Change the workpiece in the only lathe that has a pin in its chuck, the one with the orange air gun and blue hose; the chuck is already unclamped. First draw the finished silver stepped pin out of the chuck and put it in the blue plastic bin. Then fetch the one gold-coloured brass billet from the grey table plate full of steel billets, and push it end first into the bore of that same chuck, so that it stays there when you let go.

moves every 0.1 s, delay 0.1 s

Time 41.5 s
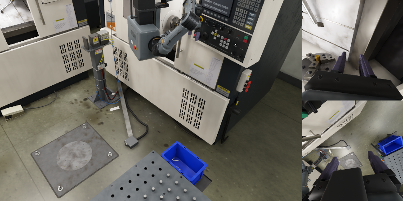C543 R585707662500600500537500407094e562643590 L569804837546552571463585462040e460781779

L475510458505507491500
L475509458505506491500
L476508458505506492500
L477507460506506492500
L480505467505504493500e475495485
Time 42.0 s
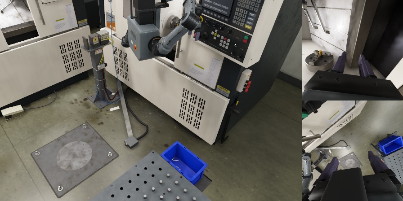C543 R585707662500600500537500407094e562643590 L557808816561538569472592473040e438778771

L485504476504502495500e484496490
L492502486503501497500e491498493
L497501494501501499500e496500496
hold
hold
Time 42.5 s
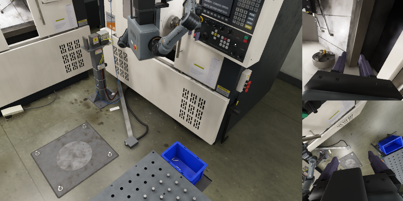C543 R585707662500600500537500407094e562643590 L553809809565533569476594477040e433777768

hold
hold
hold
hold
hold
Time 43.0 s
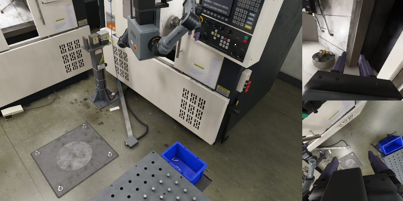C543 R585707662500600500537500407094e562643590 L553809809565533569476594477040e433777768

hold
hold
hold
hold
hold
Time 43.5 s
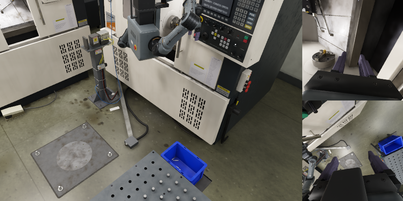C543 R585707662500600500537500407094e562643590 L553809809565533569476594477040e433777768

done
